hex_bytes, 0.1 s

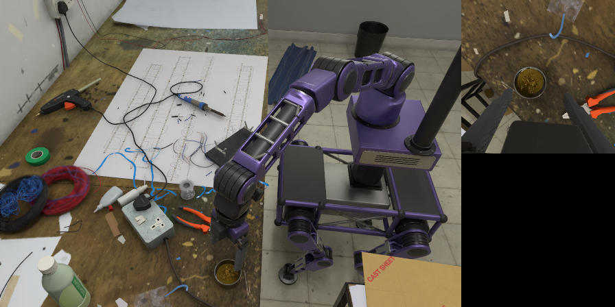R -13 765 413, -8 99 -6, -63 0 77, 79. Camera 860, 0 72 70, 100 0 0

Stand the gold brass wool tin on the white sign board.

8007E085E8008007FF040
